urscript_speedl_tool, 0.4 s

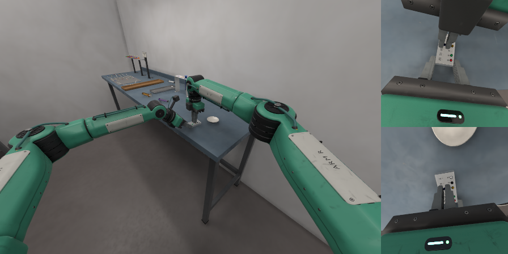R 22 379 624, -1 100 2, 54 2 -84, 4. L -16 389 594, 64 64 42, 55 0 -84, 39. Camera 1265, 0 56 83, 100 0 0

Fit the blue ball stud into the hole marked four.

speedl(in_tool([-0.002, 0.002, -0.032, -0.01, 0.00, 0.00]), a=5) # right
rq_move(242) # right
speedl(in_tool([0.000, 0.000, 0.000, 0.00, 0.00, 0.00]), a=5) # left
rq_move(182) # left
